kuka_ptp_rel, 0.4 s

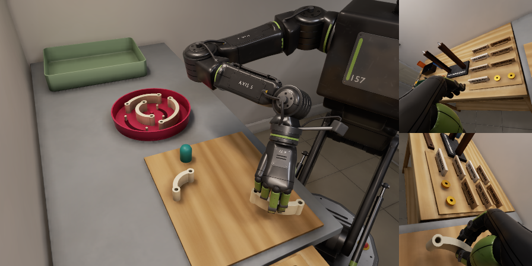R joints 75 41 -82 120 46 -76 64, 465 -85 69, 0 0 -100, 96 28 0, 6, tips 15 36 124, 24 57 126, 6 57 125, -10 40 59, -21 40 53. L joints 117 49 -83 127 84 -94 78, 401 150 280, 0 0 -100, -100 0 0, 96, tips 15 12 123, 21 -106 124, 4 -106 125, -13 -107 122, -28 -104 102. Torso joints 353. Base. Camera 935 17 610, -66 -44 -62, -57 82 2

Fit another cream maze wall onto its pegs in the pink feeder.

R: PTP_REL {A1 0.87, A2 13.60, A3 4.54, A4 5.74, A5 6.37, A6 1.47, A7 -5.46}
R: GRIP(0.0)
R: SET_ring({ring_x -0.9, ring_y 1.6, ring_z -2.0})
R: SET_little({little_x -0.3, little_y 0.8, little_z -1.2})
